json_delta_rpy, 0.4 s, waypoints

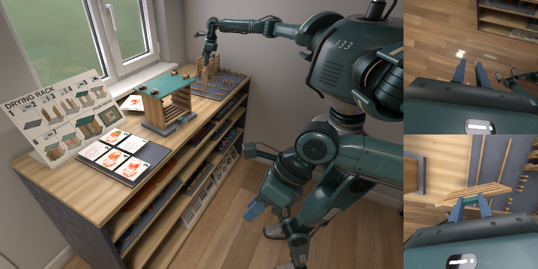R 481 -597 214, 17 -4 -98, -18 -98 0, 31. L 404 398 228, 42 0 -91, -46 -87 -21, 24. Base. Camera 508 687 654, 1 -80 -60, -100 1 -2

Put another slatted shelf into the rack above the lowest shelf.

{"right": {"position": {"x": -40.0, "y": 96.6, "z": 6.2}, "rotation": {"roll": 9.2, "pitch": -7.3, "yaw": 2.2}, "grip": 0.00}, "left": {"position": {"x": -0.5, "y": 0.0, "z": 0.1}}}
